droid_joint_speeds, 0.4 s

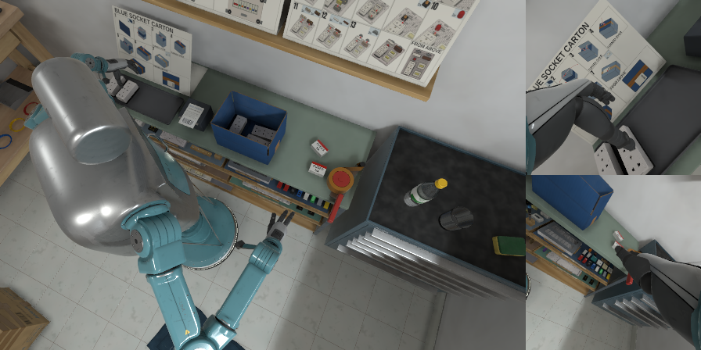R joints -42 63 28 132 63 -58 1, 298 -369 1051, -8 -4 -100, 90 42 -9, 30, tips 56 104 74, 27 144 97, 4 153 102. L joints -51 23 60 108 66 -54 -20, 133 603 990, 1 0 -100, -92 -38 -1, 86, tips 15 2 126, 21 -98 127, 4 -100 125. Torso joints 477. Base. Camera 201 -465 2072, 17 29 -94, 84 -54 -1

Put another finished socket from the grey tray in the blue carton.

[0.00, 0.00, 0.00, 0.00, 0.00, 0.00, 0.00, 0.69, 0.000, 0.000, 0.000, 0.000, 0.000, 0.000, 0.000, 0.000, 0.000, 0.04, 0.00, 0.00, -0.22, 0.04, 0.08, -0.10, 0.00, 0.005, 0.065, -0.026, 0.000, -0.057, -0.027, 0.000, -0.050, -0.021, 0.000, 0.000, 0.000, 0.000]
